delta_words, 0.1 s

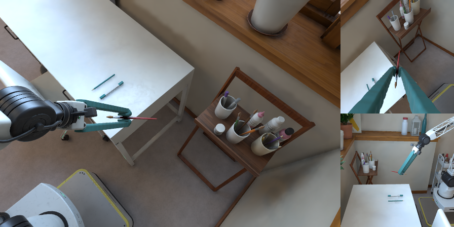R -155 738 319, 33 87 36, -1 39 -92, 10. Camera 873, 4 91 42, 100 -5 0

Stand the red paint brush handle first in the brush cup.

R right 41 up 15 near 6 tipaway 6 cw 13 tipleft 5 close 10
